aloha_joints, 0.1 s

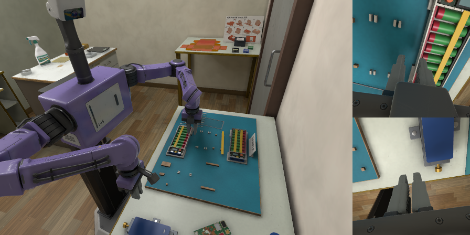R joints 130 61 52 123 76 95 17, 422 -240 131, 0 0 -100, 14 -99 0, 10. L joints 84 54 94 114 -58 -111 15, 457 193 80, 0 0 -100, -99 -16 0, 22. Torso joints 806. Base. Camera 730 -516 723, -36 72 -59, 91 42 -5
[1.465, 0.951, 1.639, 1.987, -1.011, -1.929, 0.254, 0.24, 2.273, 1.071, 0.910, 2.140, 1.328, 1.657, 0.297, 0.11, 0.806, 0.000, 0.000, 0.000]

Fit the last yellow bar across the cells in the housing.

[1.462, 0.853, 1.653, 1.727, -1.023, -1.926, 0.116, 0.24, 2.274, 1.073, 0.910, 2.141, 1.329, 1.659, 0.295, 0.11, 0.805, 0.000, 0.000, 0.000]
